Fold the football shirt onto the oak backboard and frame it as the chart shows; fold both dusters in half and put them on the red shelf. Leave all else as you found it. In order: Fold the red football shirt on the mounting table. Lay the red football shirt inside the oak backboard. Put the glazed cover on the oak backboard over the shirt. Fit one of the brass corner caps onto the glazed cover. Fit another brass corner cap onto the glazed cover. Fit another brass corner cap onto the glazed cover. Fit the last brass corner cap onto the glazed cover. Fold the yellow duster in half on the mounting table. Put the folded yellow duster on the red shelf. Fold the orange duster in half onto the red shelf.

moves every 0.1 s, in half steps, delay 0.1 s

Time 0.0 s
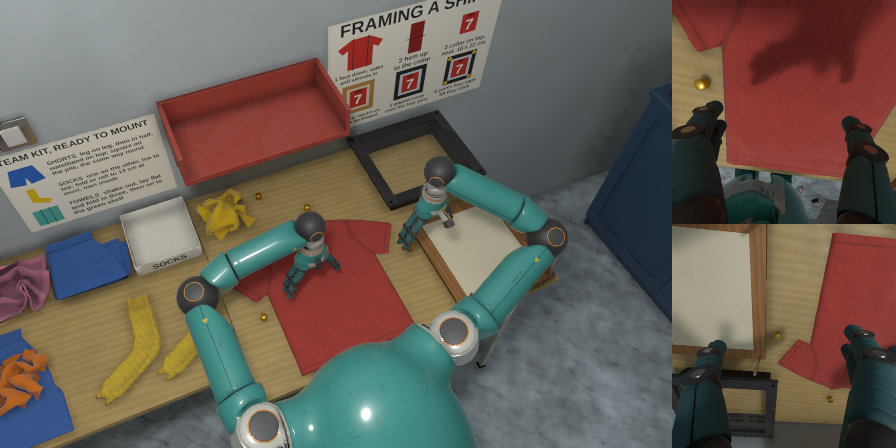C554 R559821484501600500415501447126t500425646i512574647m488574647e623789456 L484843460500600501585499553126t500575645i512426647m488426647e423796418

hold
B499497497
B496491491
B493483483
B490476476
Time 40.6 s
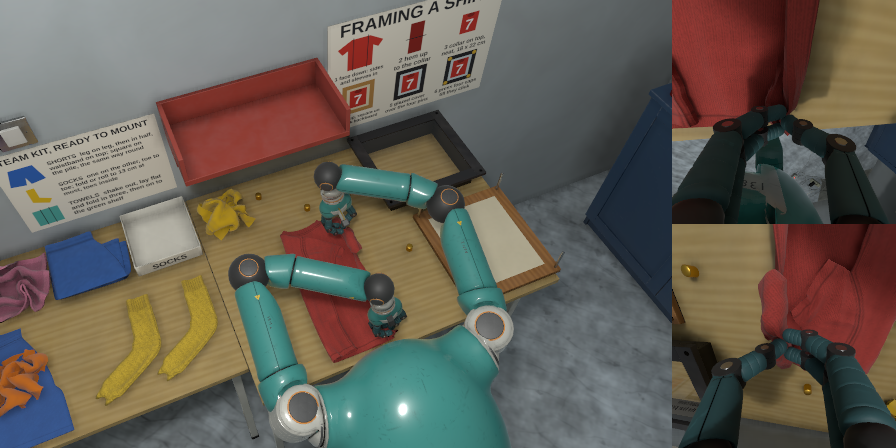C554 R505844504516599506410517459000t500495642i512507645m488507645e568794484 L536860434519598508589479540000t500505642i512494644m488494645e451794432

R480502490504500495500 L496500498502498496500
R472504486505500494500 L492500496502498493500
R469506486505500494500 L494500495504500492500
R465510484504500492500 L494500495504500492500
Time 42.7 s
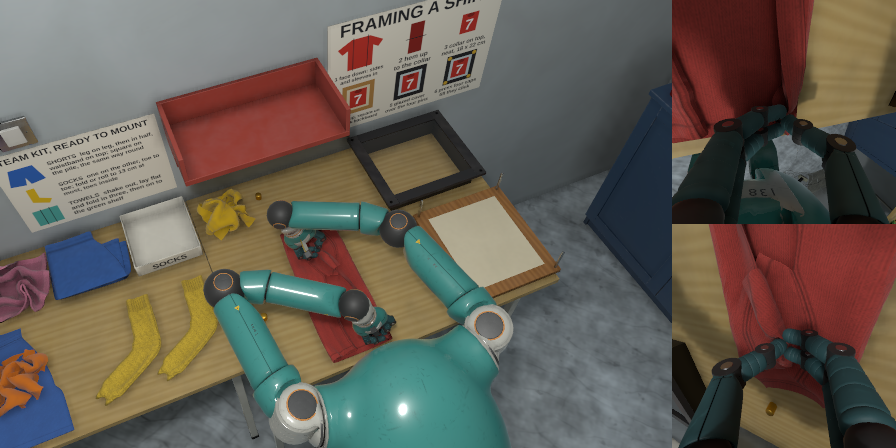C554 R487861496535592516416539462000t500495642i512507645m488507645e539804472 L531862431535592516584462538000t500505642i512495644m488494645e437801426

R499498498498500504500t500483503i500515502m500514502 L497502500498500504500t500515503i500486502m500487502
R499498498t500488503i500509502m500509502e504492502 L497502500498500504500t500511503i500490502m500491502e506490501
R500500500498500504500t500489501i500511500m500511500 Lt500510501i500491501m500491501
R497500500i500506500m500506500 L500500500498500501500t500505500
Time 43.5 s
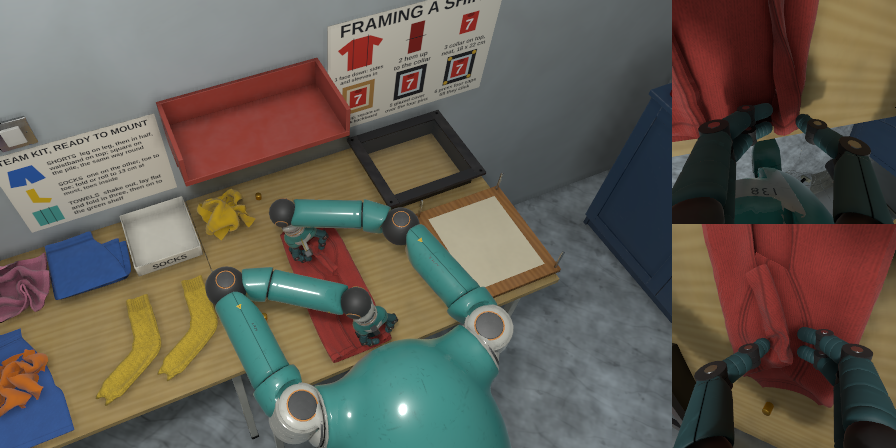C554 R486861495531594514415534461030t500476646i512523647m488522647e540803473 L530863431532594514585465539025t500522646i512480647m488479647e438799427

R500500500496500505500 L500502500498500507500
R499502498494500512500 L499502498495500514500
R498502497492500516500 L499500498493500518500
R495502496490502520500 L496500498490502520500
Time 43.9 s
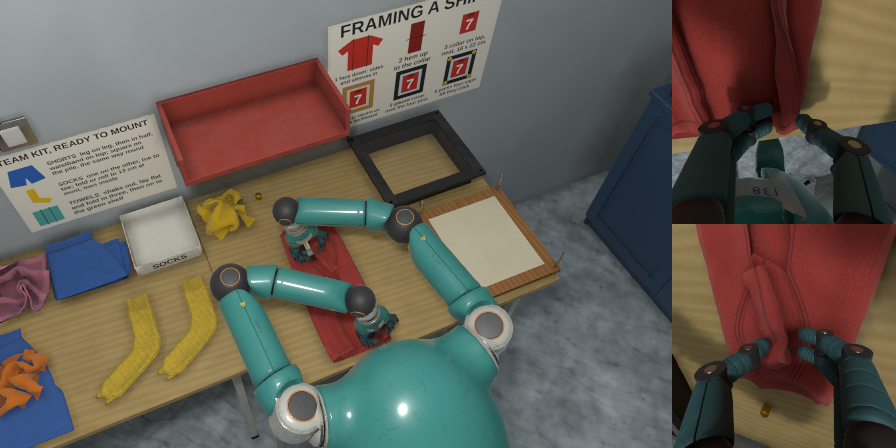C554 R485862495526596512413528460030t500476646i512523647m488523647e542803475 L530863431525596512587472540026t500522646i512479647m488479647e440798428

R490502493490502523500 L492502496490502520500
R484500489488500521500 L490502493491500522500
R475498486490500517500 L484500492492500519500
R467500482494500515500 L478500491492500516500
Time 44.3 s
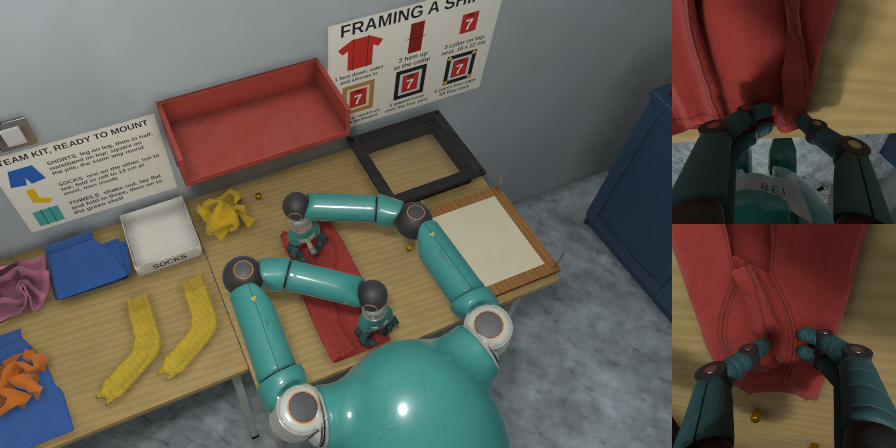C554 R482862493510599504410511459030t500476646i512523647m488523647e549804479 L528863430510599505591489541026t500522646i512479647m488479647e448794431

R464500482494500512500 L474500489494500512500
R468498484496500508500 L477500490497500510500
R473496488498500507500 L478498491
R477492490 L481496492498500504500
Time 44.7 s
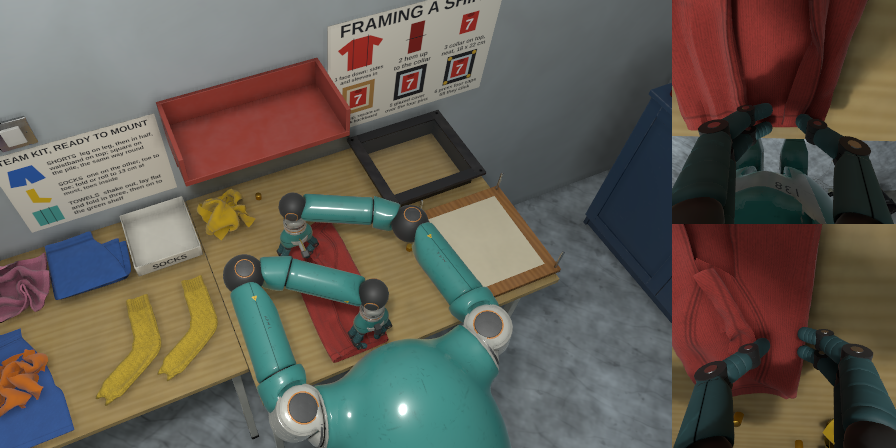C554 R475862489503600501409503459030t500476646i512523647m488523647e547806477 L522863427502600501591498541026t500522646i512479647m488479647e448792431

R481492492500500503500e486490491 L484496492
R484494492 L488496494500500503500
R492498496498500501500 L492496496
L497498500
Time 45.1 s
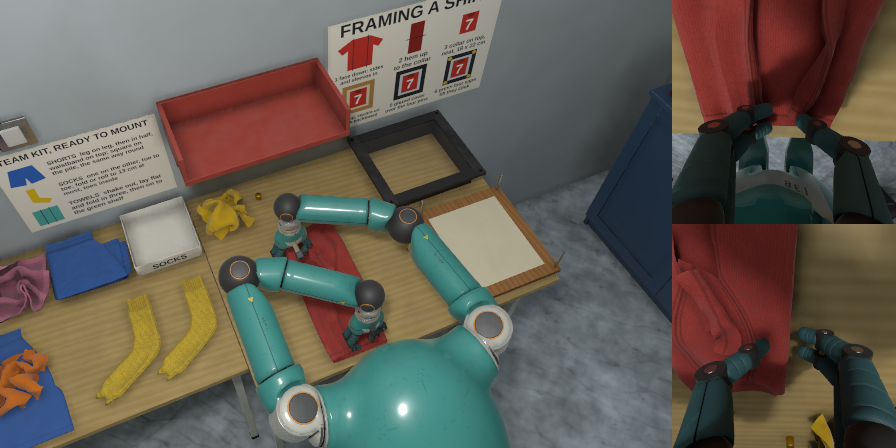C554 R471860488501600500409501459030t500476646i512523647m488523647e544804476 L519862426500600501591500541026t500522646i512479647m488479647e446792429

hold
hold
R503482500500496500500 L494484499500496500500t500501500i500499500m500499500e494484492
R506462501501492502500 L487466500497492500500t500502500i500498500m500498500e485474484
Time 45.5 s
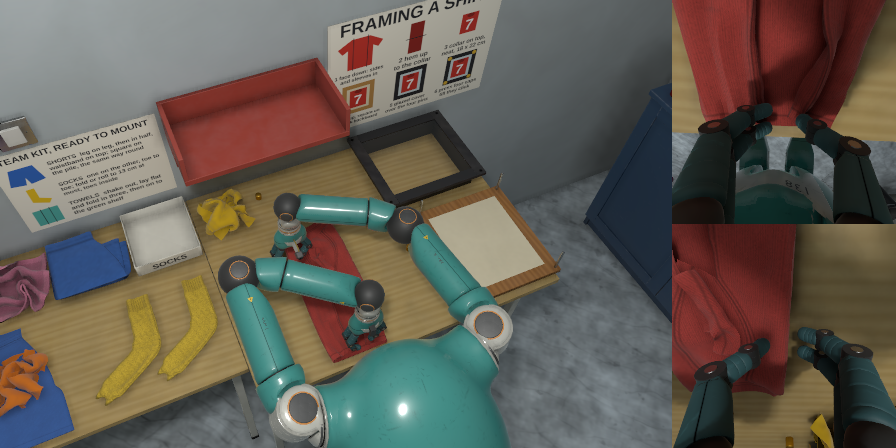C554 R471860488500600500409500458030t500476646i512523647m488523647e543805475 L519862426500600500591500541026t500522646i512479647m488479647e446791429

R507454500501492502500 L486460501497492500500
R509460498500492500500 L486464501500490500500
R510470500500488500500 L484472499500488500500
R514478499500486500500 L483480500500486500500
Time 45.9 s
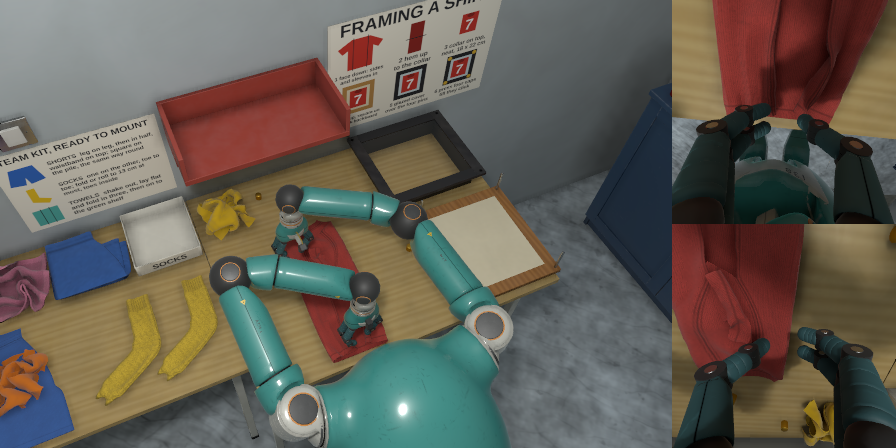C554 R472851488499600500412500452030t500476646i512523647m488523647e545800476 L516853426500600500588500548029t500524646i512478647m488478647e442786426

R523484498500482500500 L481488502500482500500
R530486497500480500500 L478492501498480501500
R544488495500476500500 L477492502498478501500
R554488492500474500500 L474492502500474500500
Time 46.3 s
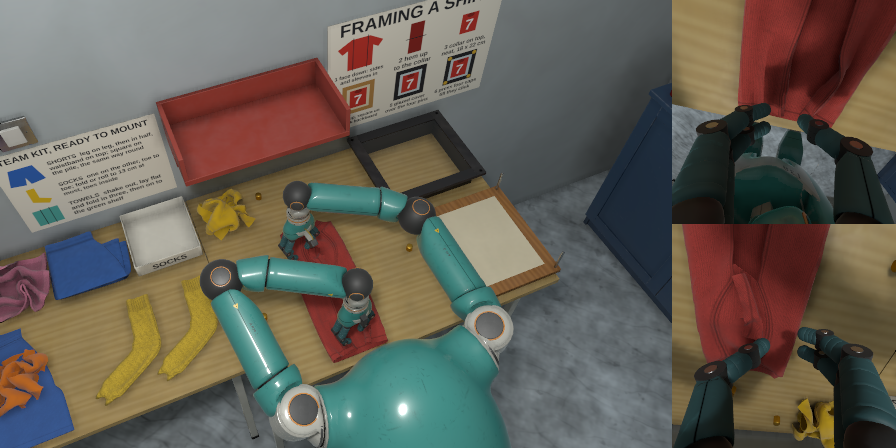C554 R477848487499600500418500442030t500476646i512523647m488523647e550798478 L512851426500600499582500558029t500524646i512478647m488477647e438784422

R567488489499472498500e565488523 L471494502501472502500
R576488485499470498500 L470494503501470502500
R586490481500468500500 L470494503500468500500
R589492478500468500500 L470496503500468500500e474490472
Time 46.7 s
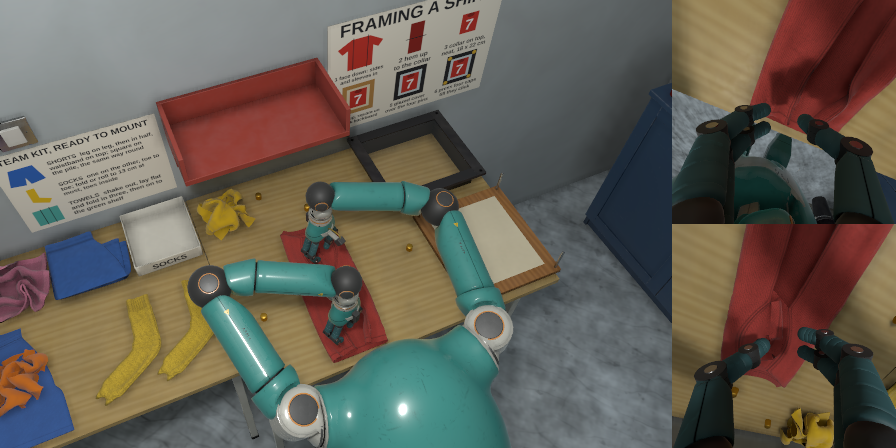C554 R493845484499600500435500424030t500476646i512523647m488523647e564796484 L505849427500600500565500576029t500524646i512478647m488477647e432783417

R587494472499466498500 L472496503500466500500
R579494465499466498500 L475496504500464500500
R564498462499464498500 L478498504498464501500
R549498458499464498500 L482500503500464503500
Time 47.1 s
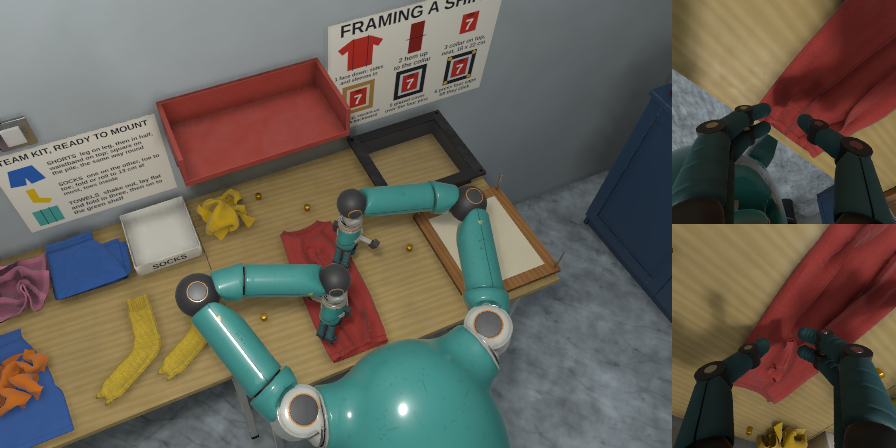C554 R511843477499600501457500410030t500476646i512523647m488523647e582796487 L499848427501600500543500590029t500524646i512478647m488477647e427782411

R537502457499464498500 L488500504501464502500
R532504456499464498500e520500500 L490502503500466500500
R527506457500466500500e513494498 L490504503500466500500
R523508458500468500500 L492504503500466500500
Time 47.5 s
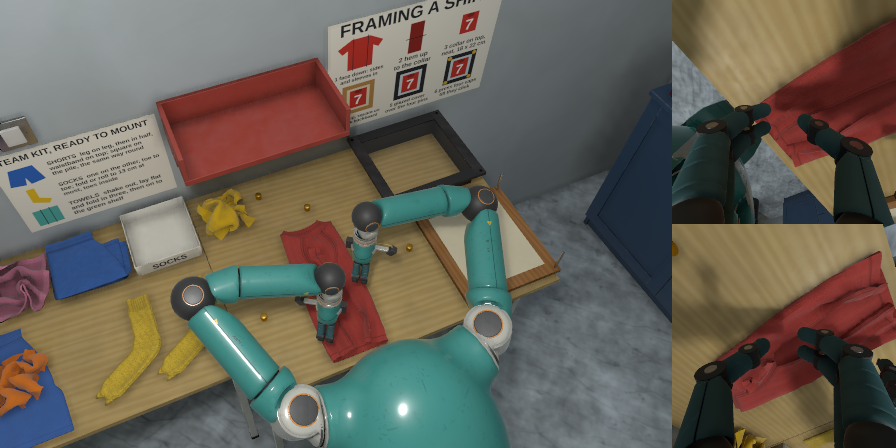C554 R519844467500600500483500401030t500476646i512523647m488523647e589797487 L496849428500600499518500598029t500524646i512478647m488477647e425781409

R520510460499468498500 L494504502500468500500
R518514461499470498500 L494506502500470500500
R514514462498472501500 L495508504500472500500
R511514464498474501500 L497508502501474502500e503492498
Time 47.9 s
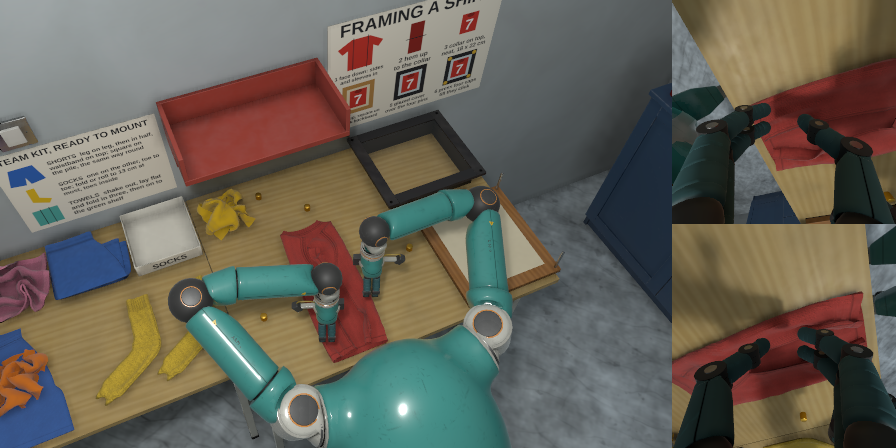C554 R523846458500600500507500400030t500476646i512523647m488523647e590797487 L495850429501600500493500600029t500524646i512478647m488477647e424781408

R508514467500476500500 L496506501501476502500
R504514469500478500500 L496506501500478500500
R503512470499480498500 L498506501500480500500
R502512473499482498500 L498506501500482500500
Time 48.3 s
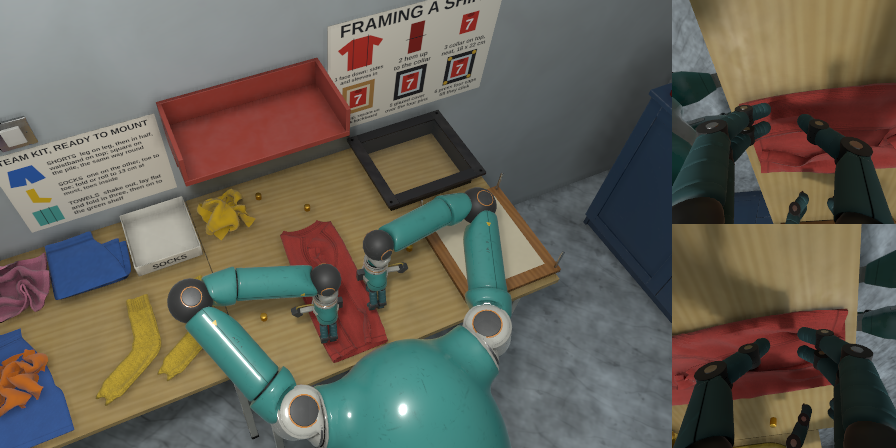C554 R524849451499600500524500403030t500476646i512523647m488523647e589799487 L494851429500600500475500597029t500524646i512478647m488477647e424780407

R501512474500482500500 L500506500500482500500
R499512476500484500500 L500508500500484500500
R498512477500486500500 L500506500500486500500
R497512480500486500500 L500506500500486500500
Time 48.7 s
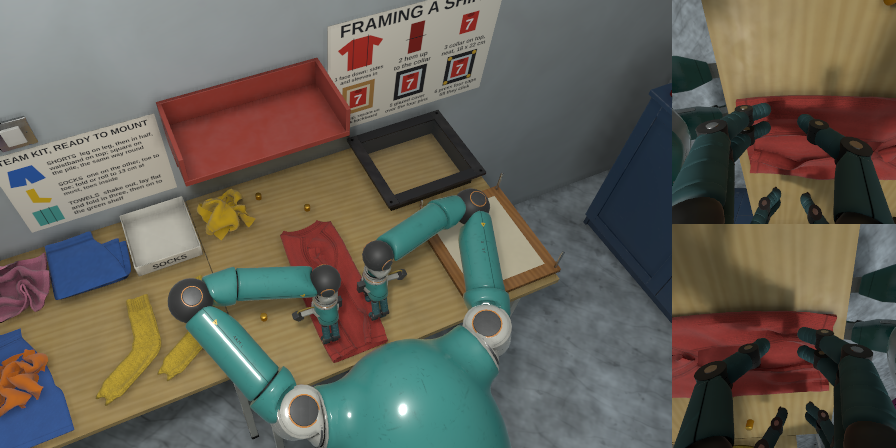C554 R524852445500600500537500407030t500476646i512523647m488523647e585801488 L494853429500600500463500593029t500524646i512478647m488477647e424780407

R499508488
R499502496
hold
hold
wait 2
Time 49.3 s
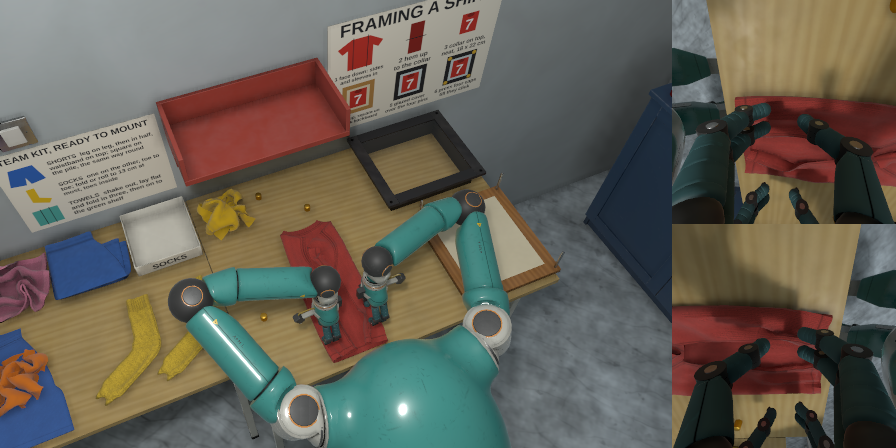C554 R524853443500600500541500409030t500476646i512523647m488523647e582802488 L494853429500600500459500591029t500524646i512478647m488477647e424780408

B496500500
B484500499
B471501499
B466501499
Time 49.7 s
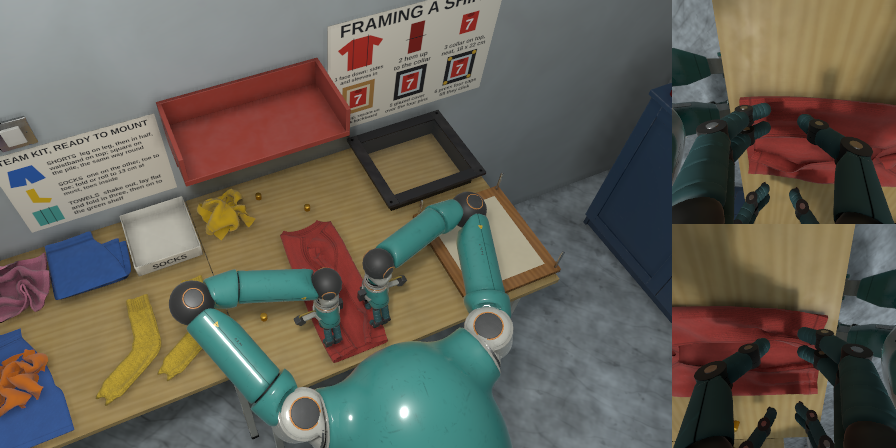C554 R526854440500600499541499409030t500476646i512523647m488523647e584802485 L495854426501600499459501591029t500524646i512478647m488477647e425780405

B474500499
R500502503
L496504508
hold
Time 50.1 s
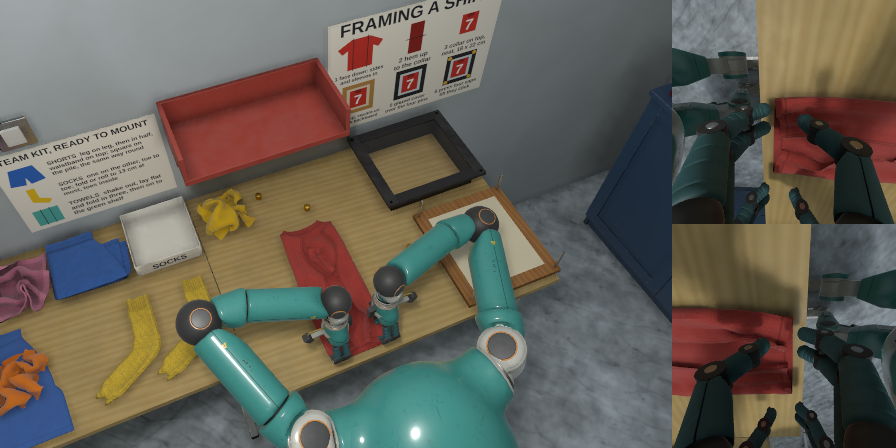C554 R530853430500600500541500409030t500476646i512523647m488523647e588802475 L500853417500600500459500591029t500524646i512478647m488477647e429780396

hold
hold
hold
hold
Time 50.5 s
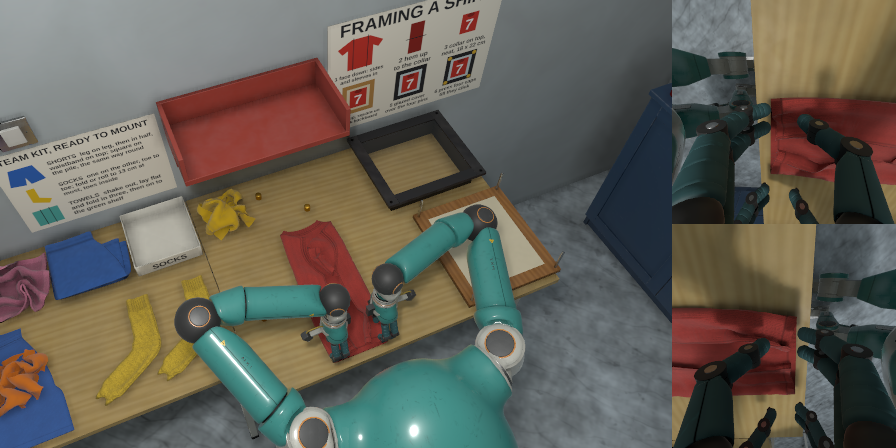C554 R530853431500600500541500409030t500476646i512523647m488523647e588802476 L499853417500600500459500591029t500524646i512478647m488477647e429780396

R500520500 L502518503
R500540500 L505536504
R501550502 L506546505
R501546502500498500500 L506542505
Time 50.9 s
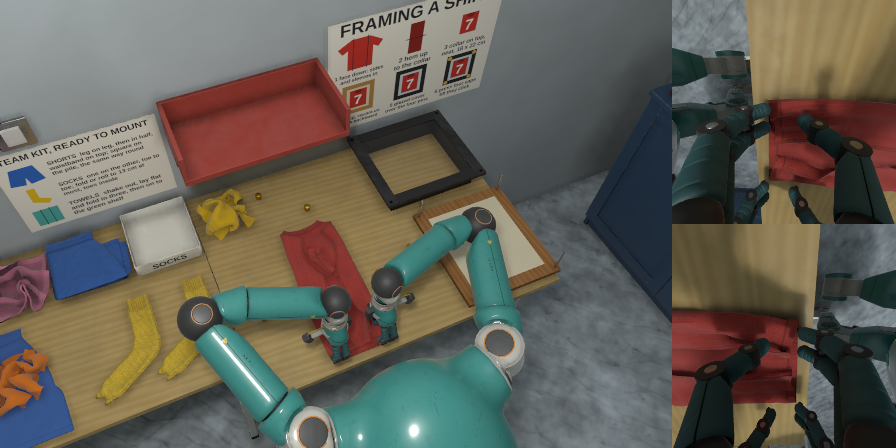C554 R530859431500600500541500409030t500476646i512523647m488523647e588805476 L500859418500600500459500591029t500524646i512478647m488477647e430783398

R501526502 L505524504
R500508500
hold
hold
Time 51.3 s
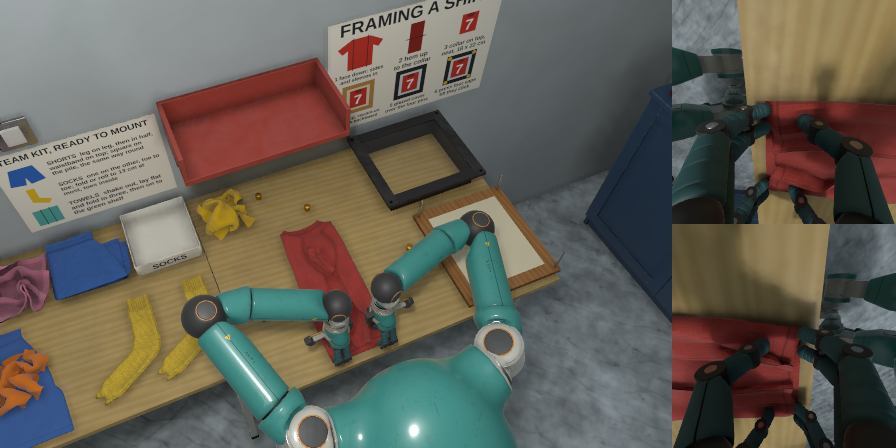C554 R530864431500600500542500409030t500476646i512523647m488523647e588809476 L500863419500600500459500591029t500524646i512478647m488477647e431786401

L500502500
R500502500
R500504500 L500504500
R500506500 L500506500
R500506500 L500506500
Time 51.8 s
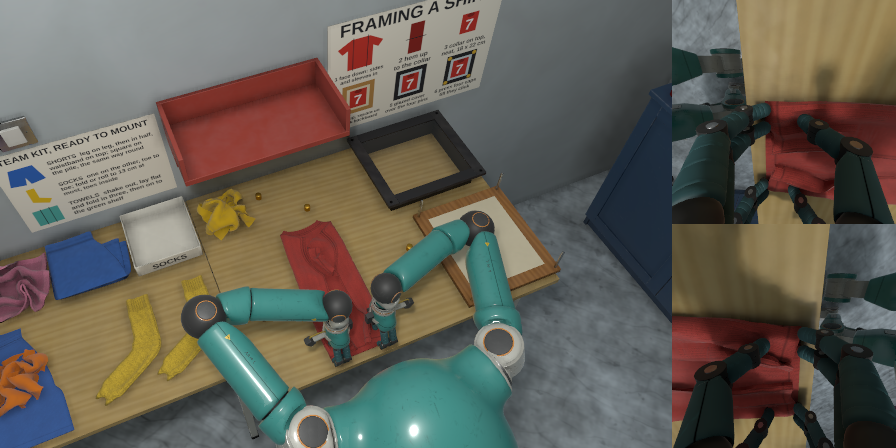C554 R530864431500600500541500409030t500476646i512523647m488523647e588809476 L500863419500600500459500591029t500524646i512478647m488477647e431786401

R500506500 L500504500
R500504500 L500504500
R500504500 L500506500
R500506500
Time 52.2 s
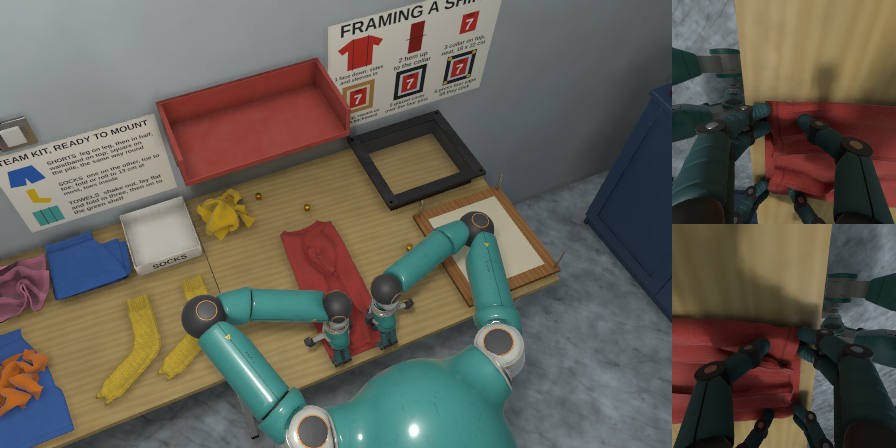C554 R530865432500600500541500409030t500476645i512523647m488523647e588810476 L500864419500600500459500591029t500524646i512478647m488477647e431787401

Li500499500
R500504500 L500504500t500501500
hold
Lm500499499
hold
L500504500i500498500
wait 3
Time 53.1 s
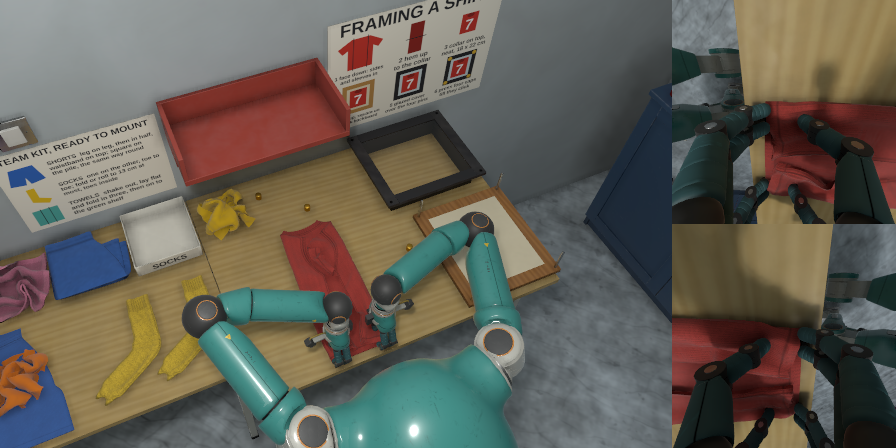C554 R530866432500600501541501409029t500476645i512523647m488523647e588810476 L500865419500600500459500591030t500524645i512477646m488477646e431787402

R500506503t500501500i500498500m500498500 L498504501t500498499i500501500m500501500
R498504504t500505499i500495499m500495499 L498504504t500492498i500506499m500505499
R496504505t500511497i500491497m500491497 L496504505t500485495i500511497m500510497
R496504505t500517494i500487495m500486495 L496504505t500479492i500517495m500516495
R498504504t500518493i500486495m500485495 L498504504t500480491i500517494m500516495
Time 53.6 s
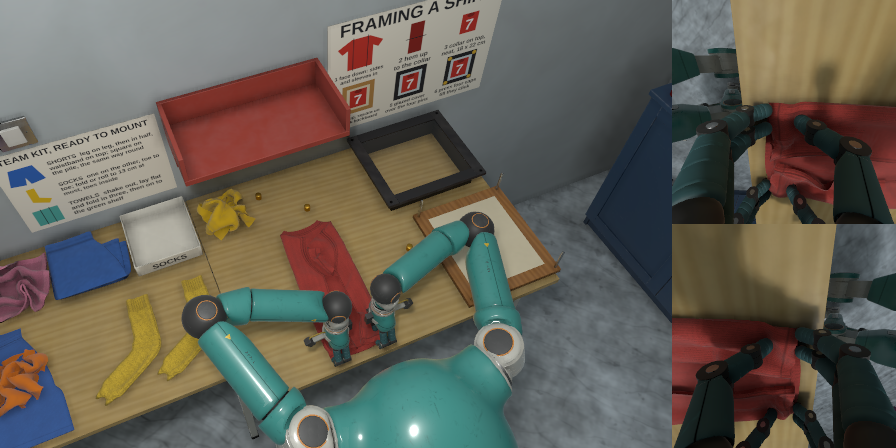C554 R529866432500600500541500409020t500481644i512519646m488518646e588810477 L500865420500600500459500591019t500517643i512481645m488481645e430787401

R498504504t500512495i500490497 L498502504t500488495i500512496
R499502506t500508498i500493499m500492498 L498502504t500492497i500509497m500508498
R499502506t500506498m500493498 L499502506t500493499i500507499m500506499
R496504505t500509497i500492498m500491498 L498504507t500491497i500508498m500508498
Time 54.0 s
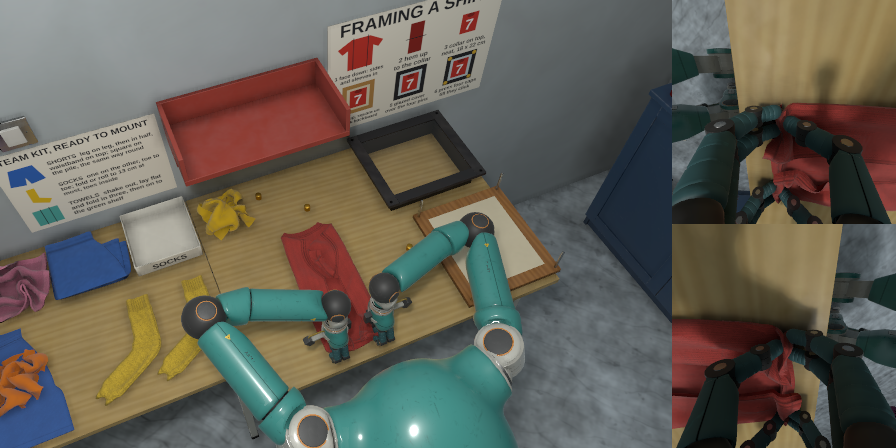C554 R529867433500600500542500409002t500491641i512510643m488510643e589811477 L500866420500600500459500591001t500507640i512489643m488489643e430788401

R496504505
R498504507t500512495i500490497m500489496 L496504505t500489495i500512496m500511496
R498506507m500488496 L496506505i500511496
R498506507t500515493i500487495m500485494 L496506505t500486493i500514494m500513495
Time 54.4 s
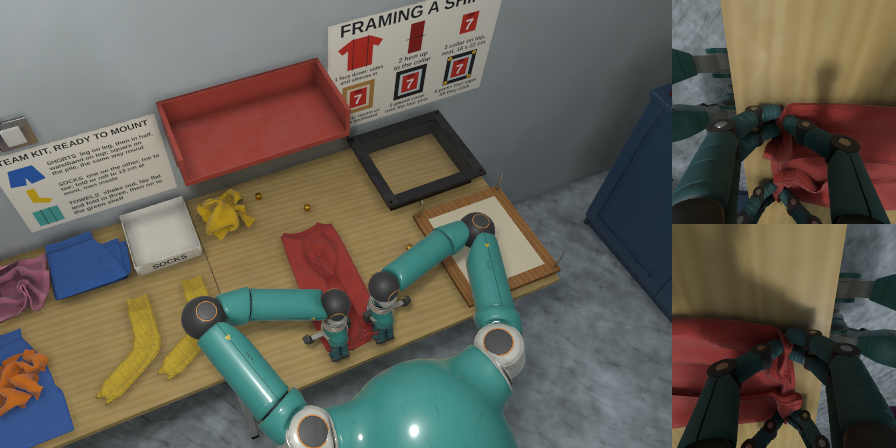C554 R529866434500600500542500409001t500492642i512510644m488510645e589811477 L499866421500600500459500591000t500507641i512489644m488489644e430788401

Rt500515492i500486494 L496504505t500485493i500515494m500514495
R498506507t500516492i500485494m500484493 L496506505t500485492
L498506504
R498504504 L498506504t500484492i500516494m500515494
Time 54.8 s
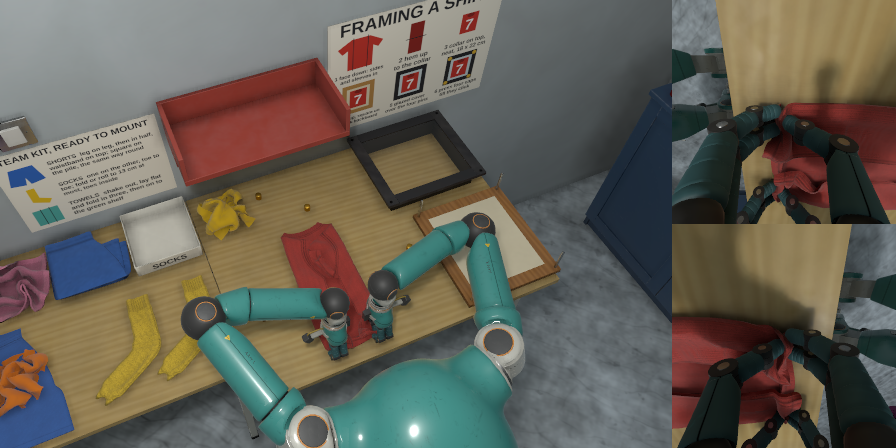C554 R528866435500600500542500409000t500493642i512509644m488510645e589811477 L499866422500600500459500591000t500506642i512489645m488489644e430788401

Li500516493
R500506503t500516491
Rm500484493 Lt500484491
L500504503i500517493m500516493
hold
L498506501
L498506501t500483491
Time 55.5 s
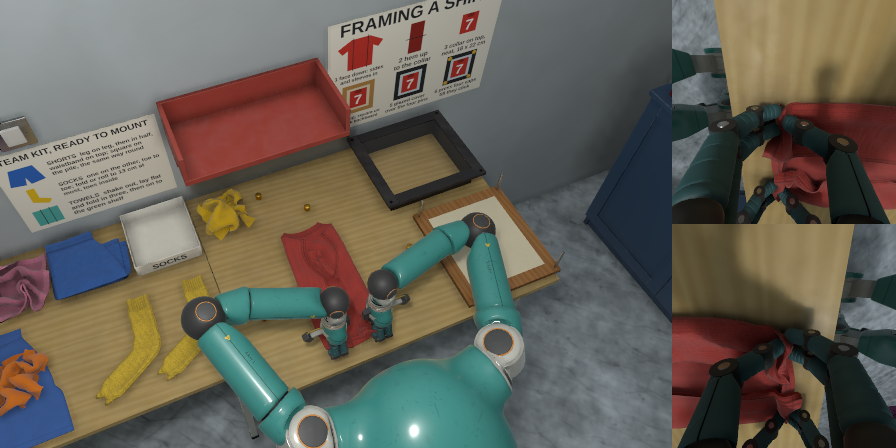C554 R528866435500600500542500409000t500493642i512509645m488509645e589811477 L499866422500600500459500591000t500506642i512490645m488490645e430788401

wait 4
Li500517492
hold
hold
R500494503 L498494501500498500500
R498482504 L498482504
R496472505i500485493m500484493 L496472505
R496464505t500517491 L496464505m500516493
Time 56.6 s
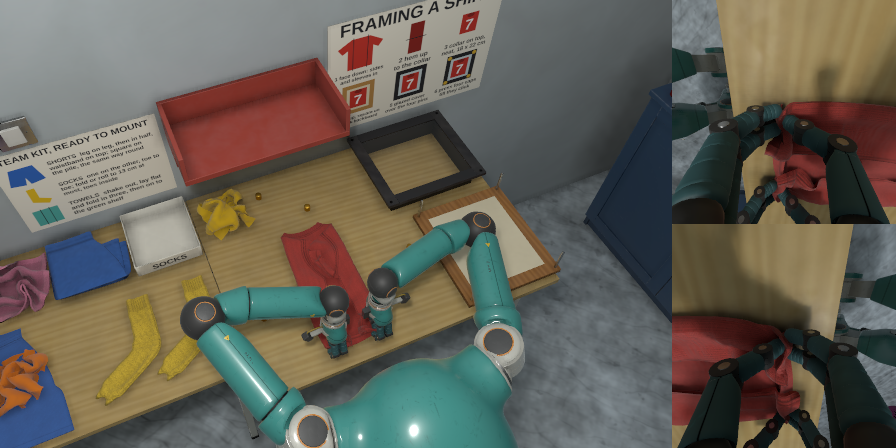C554 R528865436500600500542500409000t500493642i512508645m488509645e589810477 L499864423500600500458500591000t500506642i512490645m488490645e430788401

R496458508 L496458508
R495454514 L495454514
R491450522 L491450522i500517492
R489446528 L488446527
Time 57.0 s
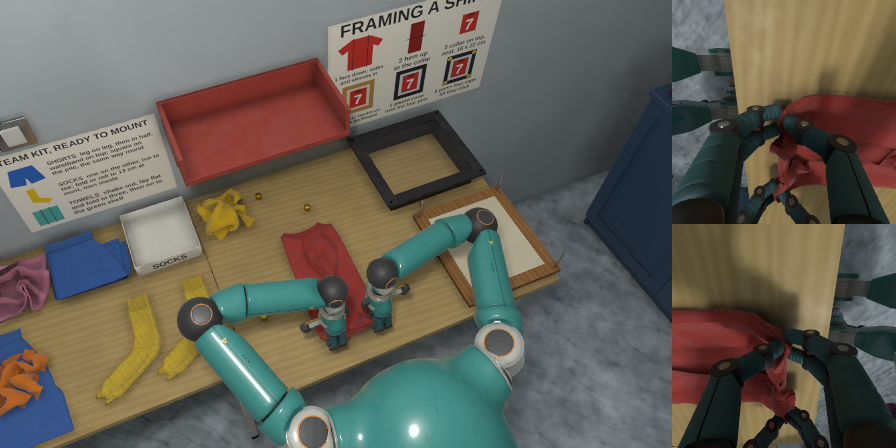C554 R527856438500600500541500409000t500493642i512508645m488509645e589805476 L498855425500600500458500591000t500506643i512490645m488490645e429784398

R485446534 L484446535t500482490
R483450540i500485493 L483452540500500503500e506480495
R481458544 L483460543e510482500
R481464544 L482464546500500500500
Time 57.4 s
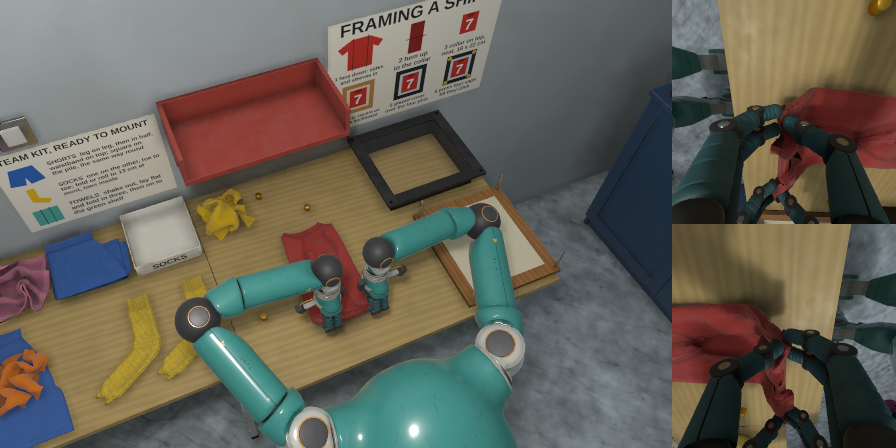C554 R524844445500600500541500409000t500493642i512508645m488509645e590800476 L494843432500600500458500591000t500506643i512490645m488490645e430780396

R483472543m500484493 L482472546
R481478542e495484496 L483478543
R482482539e502476496 L486482538
R485486534m500484492e501474494 L486486535
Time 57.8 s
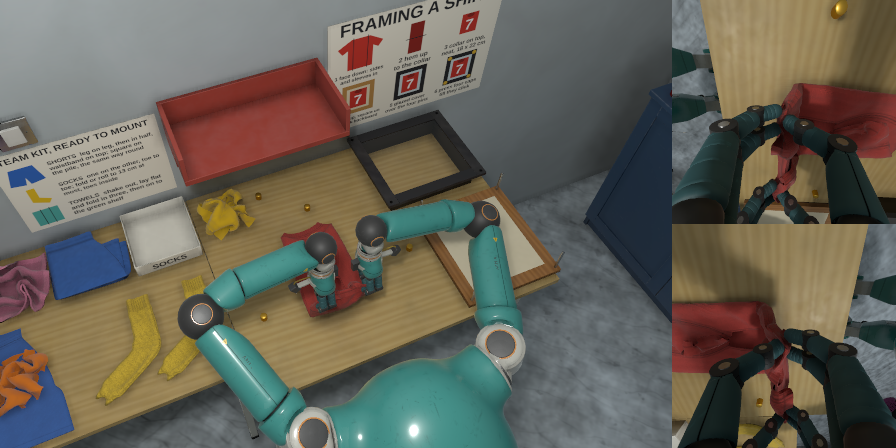C554 R520838455500600500541500409000t500493642i512508645m488508645e589797475 L490837442500600500458500591000t500506643i512490645m488490645e431779397

R487488530e499480496 L488490531
R488492527 L489494526
R492496516 L494496515
hold
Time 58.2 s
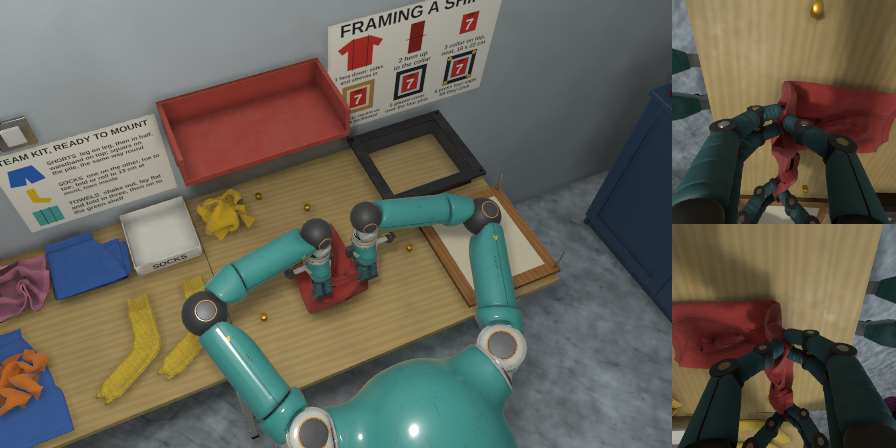C554 R517835462500600500541500409000t500493642i512508645m488508645e588793474 L488834449500600500458500591000t500506643i512490645m488490645e433778399

L500500500
hold
hold
B501500500
B510499500
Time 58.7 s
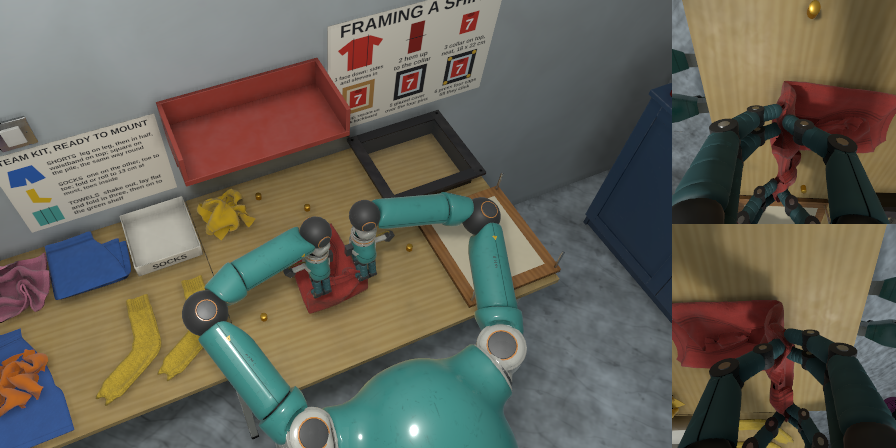C554 R517835462500600500541500409000t500493642i512508645m488508645e588793474 L488834449500600500458500591000t500506643i512490645m488490645e433779399

B525498501
B539497502
B546497502
L498502504 B544497502
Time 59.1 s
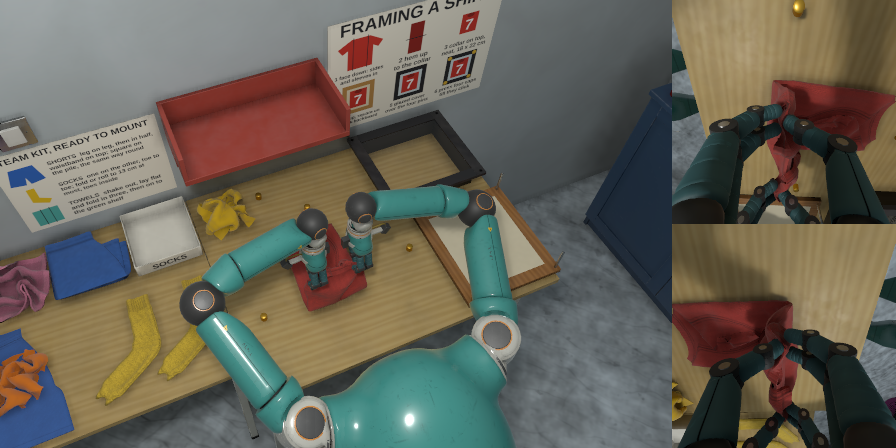C554 R515834468500600501542501409000t500493642i512508645m488508645e584793483 L485834455500600501458499591000t500506643i512490645m488490645e429778408

B533497501
B516499500
hold
hold
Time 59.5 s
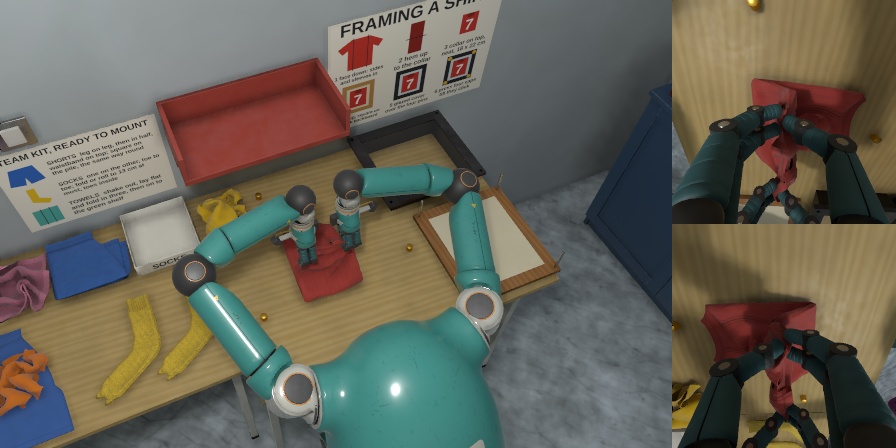C554 R508835486500600500542499409000t500493642i512508645m488508645e579793497 L478834473500600500458500591000t500506643i512490645m488490645e424779421

hold
hold
hold
hold
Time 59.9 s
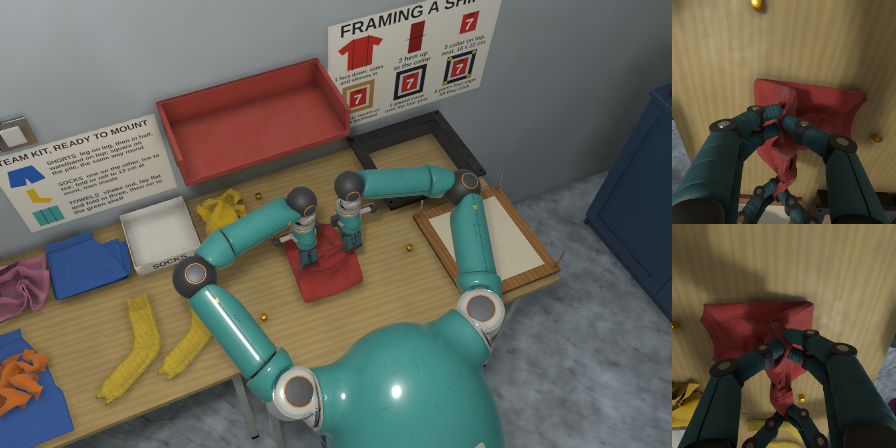C554 R508835484500600500542500409000t500493642i512508645m488508645e579793496 L479834471500600500458500591000t500506643i512490645m488490645e424779420

hold
hold
R497502510 L496502508
R493504518 L493506518
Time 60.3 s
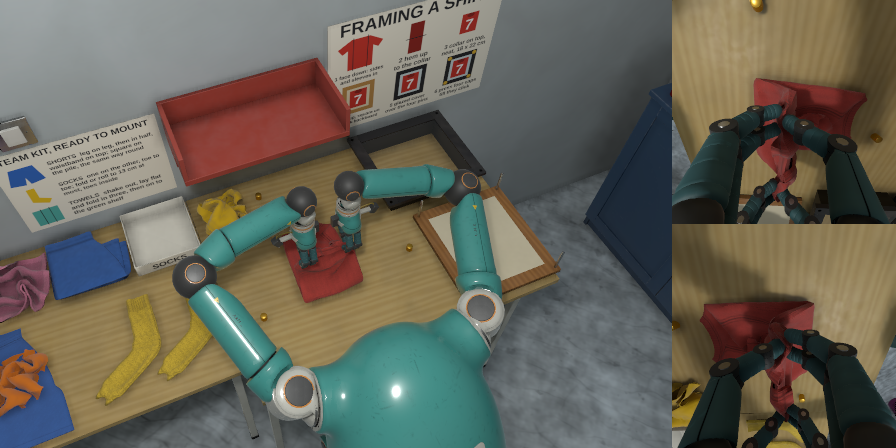C554 R508835484500600500542500409000t500493642i512508645m488508645e579793496 L479834471500600500458500591000t500506643i512490645m488490645e424779421

R490508523497500500500 L491508522497500500500
R488510524 L489510526
R486510528499500498500 L489512528499502498500
R484512532499500498500 L488514531499502498500
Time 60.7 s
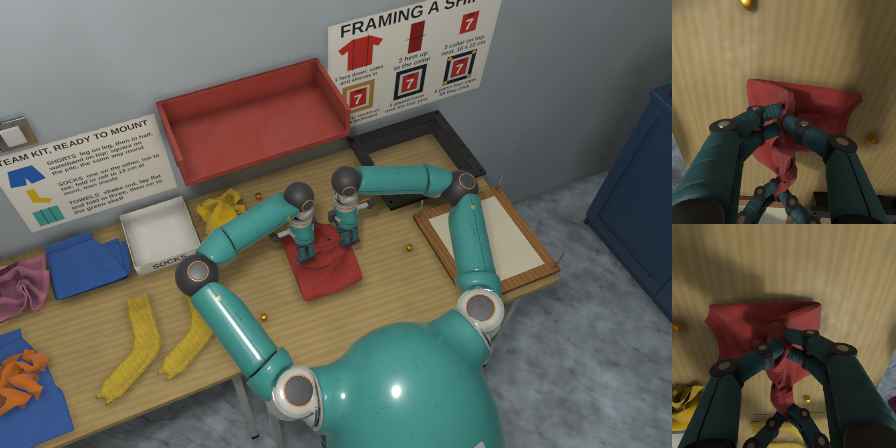C554 R506836489501600499542499409000t500493642i512508645m488508645e578794497 L477835476500600499458501591000t500506643i512490645m488490645e425780423

R484518535497500500500 L486516535499500498500
R483522538 L483520538497500500500
R483524540497500500500 L483524540497502500500
R483526540 L485528539498500497500
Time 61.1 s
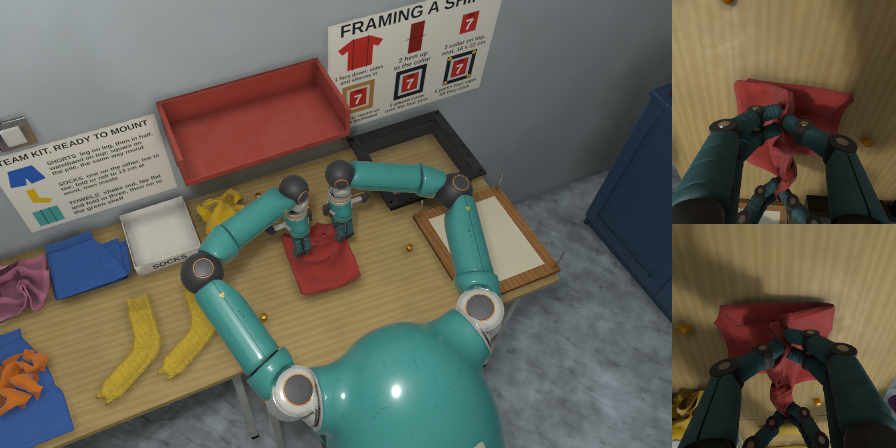C554 R503840497501600497542497409000t500493642i512508645m488508645e574797497 L474839483501600497458503591000t500506643i512490645m488490645e427784426

R482532539497500500500 L485534539498500497500
R483536538e477510500 L485536539497500500500
R485536534499502498500 L486536535497500500500
R487534530499502498500 L489534528
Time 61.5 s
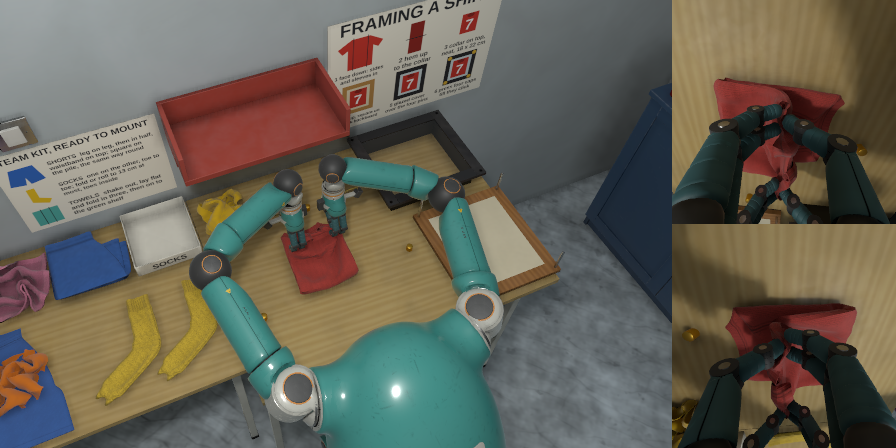C554 R500846504502600495542494409000t500493642i512508645m488508645e570801497 L470845491503600495459506591000t500506643i512490645m488490645e431789431

R488534524497500500500 L491534522499500498500
R492532519 L493532520
R494528515 L495530516
R494526512500500500500 L497526512500500500500
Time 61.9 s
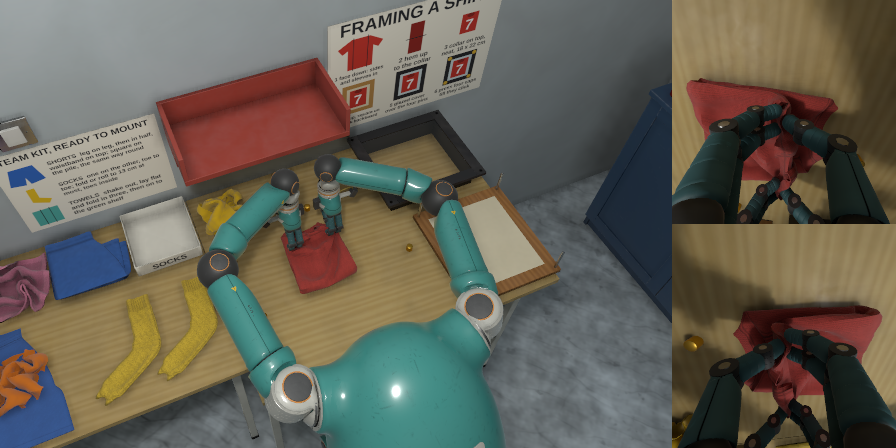C554 R498854511503600493541492409000t500493642i512508645m488508645e567804497 L468854497503600493459508591000t500506643i512490645m488490645e433794435

R496524508 L496524508
R498520507 L498522507
R498512504 L498512504500500500500
hold
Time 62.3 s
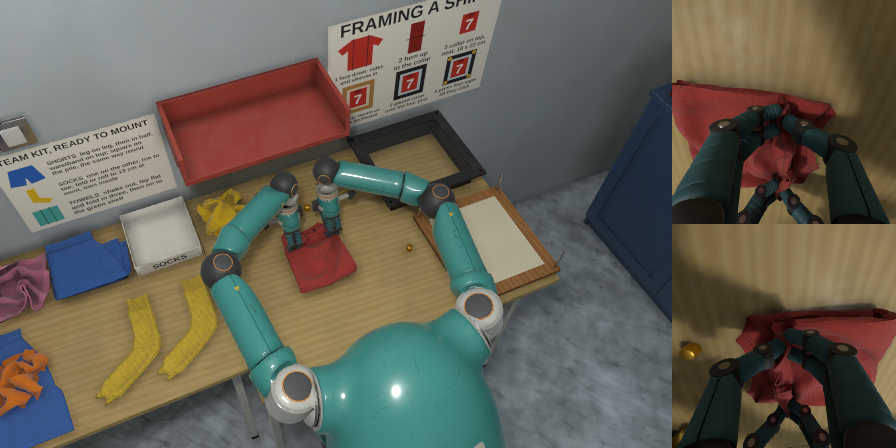C554 R497860513504600493541492409000t500493642i512508645m488508645e565807497 L467859500503600493459508591000t500506643i512490645m488490645e434797436

R500500500
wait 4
Rt500515492i500487494m500486493 Lt500485492i500515494m500514494
Rt500513493i500489495m500488494 Lt500487493i500513494m500512495
R500500500501500502500t500508496i500493497m500492496 L500500500501500502500t500492496i500509496m500508497
R500500500504500502500t500498501i500501500m500501500 L500500500504500502500t500502500i500501499m500500499
